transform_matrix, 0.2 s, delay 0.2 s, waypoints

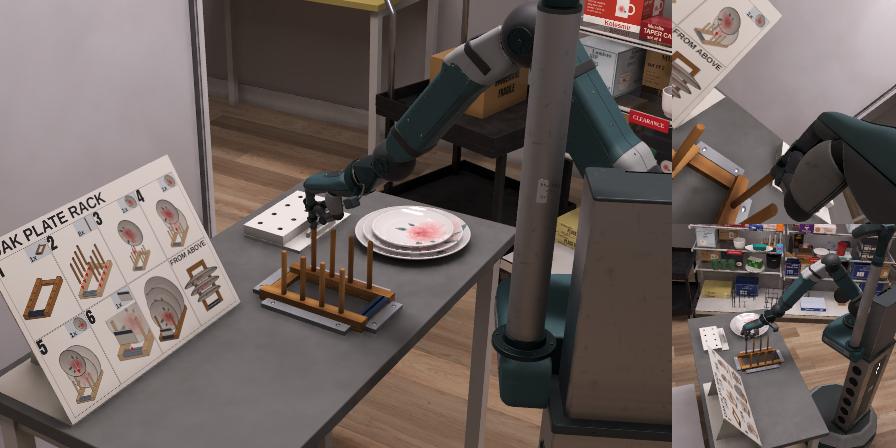R 380 524 123, 14 23 -96, 53 81 27, 0, tips 21 45 81, 17 48 124, 6 44 74. Base. Camera -1222 312 939, 89 10 -45, 11 -99 0
matrix: -0.839 0.525 0.143 0.380 0.544 0.808 0.226 0.524 0.003 0.268 -0.963 0.123; gripper: 0.000; thumb: 0.021 0.045 0.081; index: 0.017 0.048 0.124; middle: 0.006 0.044 0.074
base: 0.000 0.000 0.000

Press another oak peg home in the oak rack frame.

matrix: -0.845 0.517 0.138 0.377 0.535 0.816 0.219 0.519 0.001 0.258 -0.966 0.107; index: 0.017 0.048 0.125
